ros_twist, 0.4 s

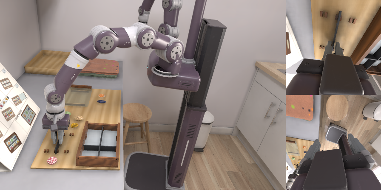R 237 -377 1076, 0 0 -100, -83 -56 0, 94. L 473 465 847, 1 0 -100, -98 -18 -1, 14. Base. Camera 118 1144 1488, 3 -88 -47, -99 -10 12

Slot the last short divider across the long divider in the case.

right_twist: {linear: {x: 0.000, y: 0.000, z: 0.000}, angular: {x: 0.00, y: 0.00, z: 0.00}}
right_gripper: {position: 0.094}
left_twist: {linear: {x: 0.000, y: 0.000, z: -0.031}, angular: {x: 0.00, y: 0.00, z: 0.00}}
left_gripper: {position: 0.014}
cmd_vel: {linear: {x: 0.000, y: 0.000}, angular: {z: 0.000}}
